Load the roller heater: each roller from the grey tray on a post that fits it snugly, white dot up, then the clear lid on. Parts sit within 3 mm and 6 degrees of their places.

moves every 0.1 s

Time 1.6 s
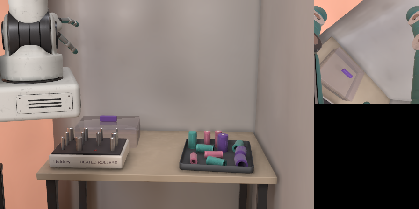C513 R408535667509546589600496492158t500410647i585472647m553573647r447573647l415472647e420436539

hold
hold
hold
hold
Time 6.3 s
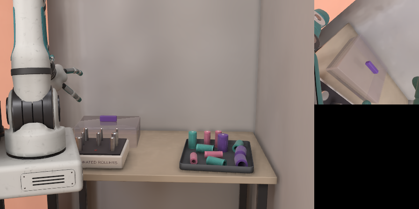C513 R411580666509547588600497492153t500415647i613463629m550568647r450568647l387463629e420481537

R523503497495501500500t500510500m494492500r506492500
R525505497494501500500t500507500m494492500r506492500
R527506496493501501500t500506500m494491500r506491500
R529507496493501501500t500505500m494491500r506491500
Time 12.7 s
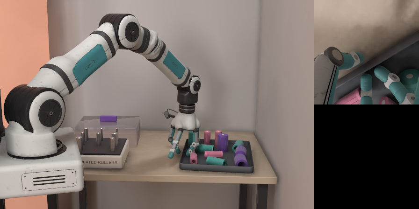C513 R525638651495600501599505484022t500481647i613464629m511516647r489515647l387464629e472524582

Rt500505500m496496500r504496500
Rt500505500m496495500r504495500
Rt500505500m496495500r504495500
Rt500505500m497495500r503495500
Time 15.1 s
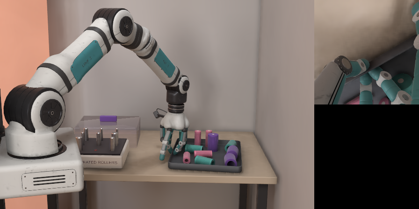C513 R515638652495600501599505484000t500493645i592470644m506506647r494506647l408470644e467520582

hold
hold
Rt500509495m493491494r507491494
Rt500501500i501499500m500499500r500499500l499499500
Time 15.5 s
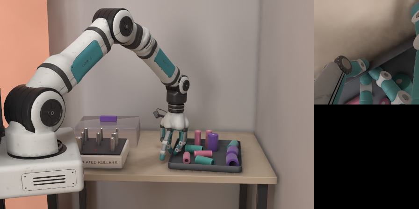C513 R515638652495600501599505484001t500492646i591471645m506506647r494506647l409471645e467520582

Rt500499500m500501500r500501500
Rm500500499r500500499
Rt500499499m500500499r500500499
Rm500500499r500500499
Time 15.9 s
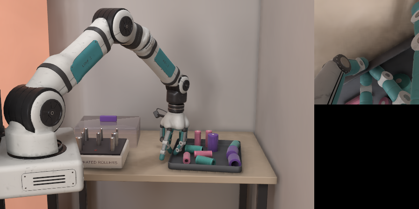C513 R515638652495600501599505484005t500490646i592470645m507508647r493508648l408470645e467520582

Rt500495499i501500499m502503499r498503499l499500499
Rt500491500i509498494m504506499r496507499l491498494
Rt500490501i511497493m505508500r495508500l486496491
Ri513496491r496507500l484495489
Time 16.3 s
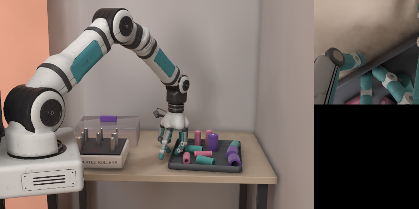C513 R515638652495600501599505484020t500481646i600468639m511514646r489514647l398467638e467520582

Ri512496491l488496491
Ri510496492l493497493
R499495499i507497494l495498496
R499487499l497499497
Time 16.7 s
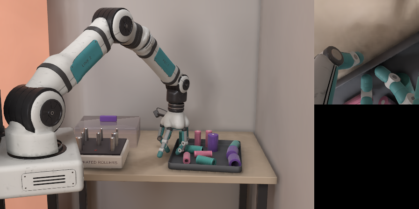C513 R515637653495600501599505484026t500479646i612463630m513517647r488517646l390464631e467520582

R500481500501501500500i501500499
R503480502502504501500i502500498
R509480505504510502500
R516480510506516503500i503499497
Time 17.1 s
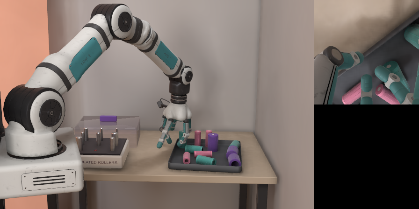C513 R518628655493600506596508474026t500479646i610464632m513517647r488517646l387463629e467517580

R520481514507520504500t500496500m502503499r498503500
R521483516508521505500t500493500m504506499r496505500
R522483517508522506500t500490500i503499497m505508500r494508500
R523485516508523507500t500489500m506510500r493509500
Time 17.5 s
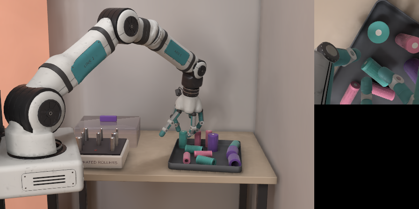C513 R527621663489597520581520445040t500471647i611464631m516522646r484523646l387463629e472520579

R523486517508522507500t500489500m507510500r493510500
R524487517508522508500t500491500m506508500r494508500
R524488518508521509500t500495500
R524489518508521509500
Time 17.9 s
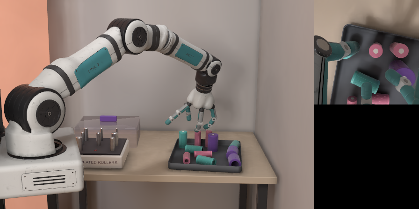C513 R538616671486593535556536426062t500461647i612464630m523531646r477531646l387463629e478527579

R524491518509520510500
R523494517509519510500
R520498514507516509500
R514503510505511506500
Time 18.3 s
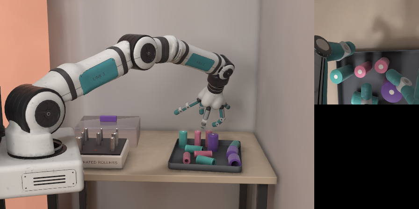C513 R548614679484586548529551419063t500461647i612464630m523532646r477532646l387463629e484539580

R508504505503507504500
R502501502
R499499500
hold
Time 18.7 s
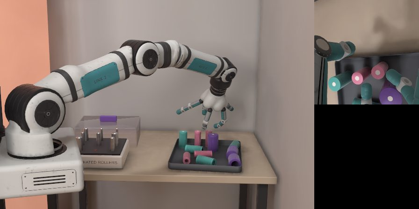C513 R549615680484585551524553419063t500461647i612464630m523532646r477532646l387463629e486543580

R499499498
R499502500501500499500
R498509503
R497515504t500503500i501500499m498498500r502498500
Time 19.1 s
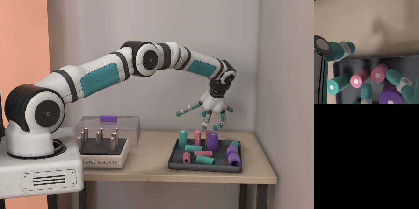C513 R549618681485585551525553419063t500461647i612464630m523532646r477532646l387463629e486544580

R498516502t500502500m499499500r501499500
R499513499t500505499i499500501m497497499r503497499l504501503
R499509498t500502500i502499498m499498500r501499500l501500500
R499505498i502499498m499499500
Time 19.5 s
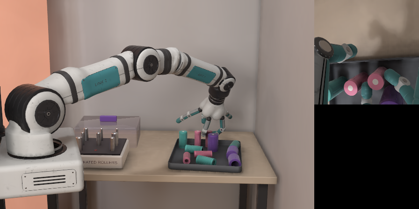C513 R549624682485585551525553419056t500465646i611464631m521529646r479530646l390464631e486547581

Rt500504499i499500500m498497499r502497499l502501502
R499499499t500500501i501500499m500499500r501499500l498500499
Rt500502500i501500499m499498500r501498500l499500500
Rt500500501m501501501r499501501l498499498
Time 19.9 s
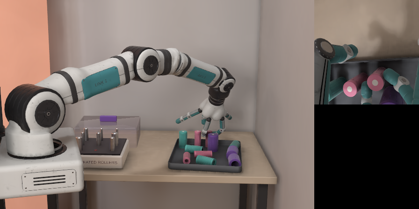C513 R549625682485585551525553419053t500466647i610464632m520528646r480529646l388464630e486548581

Rt500503500i503499497m498498501r501498501
Rm498497500r502497500
Rr503496500
Rt500503499i502499498r502498499l501500501
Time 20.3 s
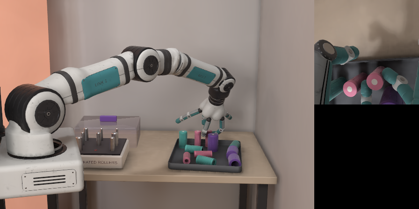C513 R549625682485585551525553419048t500469647i610464632m520526647r481526647l387463629e486547581

Rt500505498i499500501m497497498r502497498l504501504
Rt500505498i496501503l506502505
Rt500504499i495502504m497497499r503497499l506502505
Ri495502504l506502505
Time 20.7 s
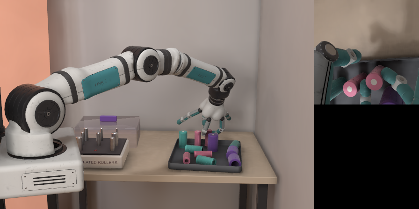C513 R549625682485585551525553419042t500474645i606466635m519524646r481524645l393465634e486547581

Ri494502505l506502505
Rt500495502i508497493m499501501r501501501l493498494
Rt500499502i509497492m498500501r500503501
R499498498t500501502m496498501
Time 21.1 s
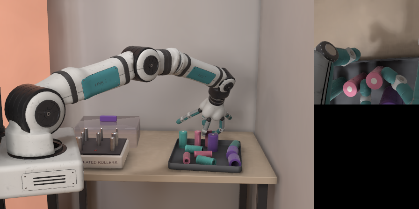C513 R549625682485585551525553419044t500473647i610464632m519524647r480525647l389464631e486547581

R499497498t500503500m496496500
Rt500501499m498499499r502499499l499500499
R499491499t500503497i500500499m497497497r505496498l503501503
R497478501501500499500t500503498i497501502m496498497r505495498l506502505
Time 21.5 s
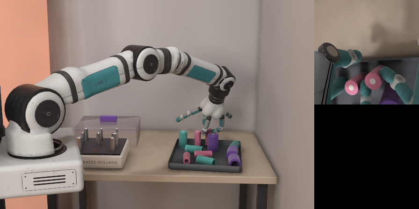C513 R549622682485584551525553419040t500476645i609465633m518522646r480525646l389464630e486547581

R491465508503501497500t500504499i495502504m496497498r505495498l506502505
R480457518504502496500t500502500i496501503l506502505
R468457525504502496500l506502505
R458464529504502497500i501500499l506502505
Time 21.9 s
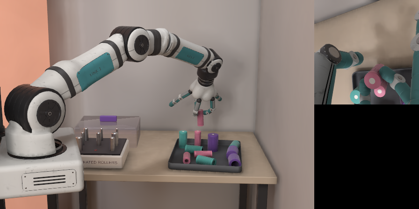C513 R539605691491582556526557422036t500479645i600467640m518520646r481522646l396466637e479533582

R450472526503502498500t500501500i502500499l506502504
R444479518l506502504
R440483509
R438487500499500501500i501499499r505498499l505502503
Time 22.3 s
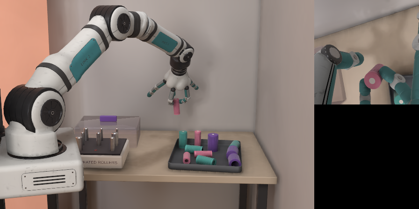C513 R518597699493581558525558422035t500480645i601467639m518520646r481522646l402468641e466518582

R437490491498500502500m495498499
R438492484498499502500
R440493479498499502500l502501501
R441494475497499502500t500501500r505498499
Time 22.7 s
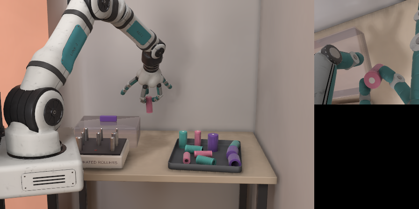C513 R488594692491583556524556421034t500480645i599467640m518520646r481521646l406470643e452503575

R443495471497498501500
R445496467497498501500m495498499
R446497464497498501500t500501500
R448498462498498501500
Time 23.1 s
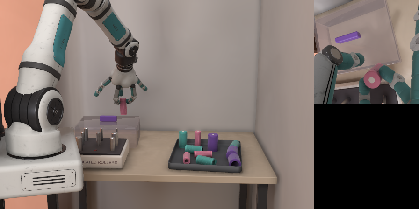C513 R463593678489585552525553419033t500481645i599467640m518519646r481520646l406470643e440491563

R450499459498497501500t500495502i513496489m497501500r505500500l483494488
R452499457498497501500t500494502m496501500l482494487
R454500456498497500500m495501500r507499500l486495490
R456502455498497500500i507498494l493497494
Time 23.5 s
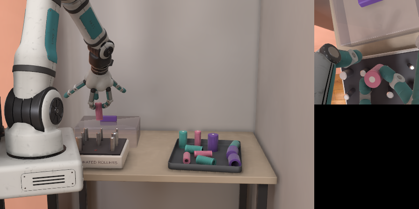C513 R442593659487586550528552419037t500476646i608465634m518521647r481521648l389464631e430484548

R462504458498497500500i506498495m494500499r508498499l497499497
R472507466498498501500i504499496m493499499r508498498
R482507478498498501500i503499497m492499499r509499498l499500499
R492503490m491498498r509499498
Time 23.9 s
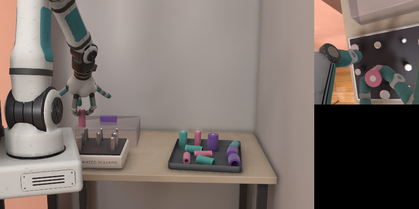C513 R431596647485587548531550419038t500475646i610464632m518522648r482520648l390464632e426481537

R499500497i504499496r510499497l498499498
Ri503499497m490497497l496499497
Rm489497496r511499497
Rm488497496r511499497l498499498
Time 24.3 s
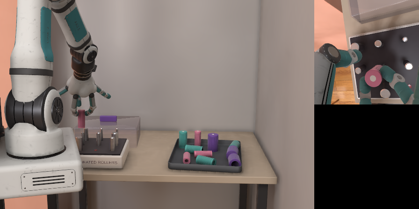C513 R431596647484587547531550419037t500475646i611464631m518521648r483520648l388464629e426481536

hold
R501499499m487497495r512499496
hold
Rm486496495r513499496
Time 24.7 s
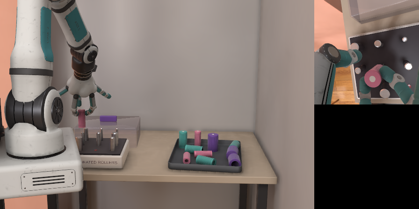C513 R431596647484587547531550419036t500475646i611464631m518521647r482520647l387463629e426481536

Rr514499496
Rm485496495
R500500499r515499495
R501505498502500500500m484496495
R501510496503500500500r516499495
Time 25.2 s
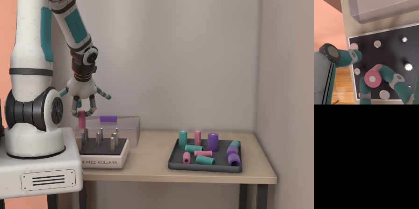C513 R431598647484586549531551420036t500475646i611464631m518521647r483520647l387463629e426481537

R502514496m483496494
R501515498501500500500r517500495
R500517499m482496494
R500519498r518500495
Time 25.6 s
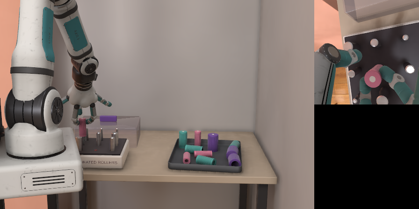C513 R432605646484585550531552420036t500475646i611464631m517521647r483520647l387463629e427482541

R500518499m481496493
R500516499r519499494
R500512499m480495493
R500508499
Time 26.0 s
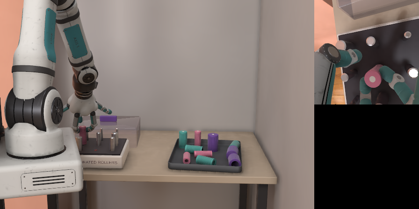C513 R432612646484585550531552420036t500475646i611464630m517521647r483520647l387463629e428483546

R500504499m479495492r520499493
hold
Rr521499493
Rm478495491
Rt500498500m479497491r521500493
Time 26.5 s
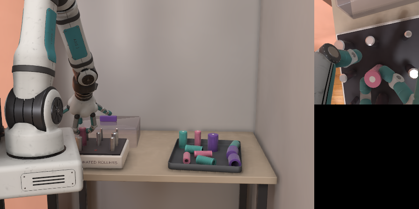C513 R431612646484585550531552420036t500475647i612464630m517520647r483521647l387463629e428483547

Rt500495500m481500492r519503494
Rt500492500m483504493r517507494
Rt500490500m486508493r514511494
Rt500492500m487508494r514511494
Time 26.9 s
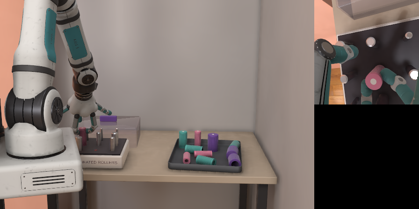C513 R431612647484585550531552420048t500466647i612464630m517525645r482526645l387463629e428483547

Rm488508495r513510495
Rm489507497r512509497
Rm490506498r512508498
Rm490505498
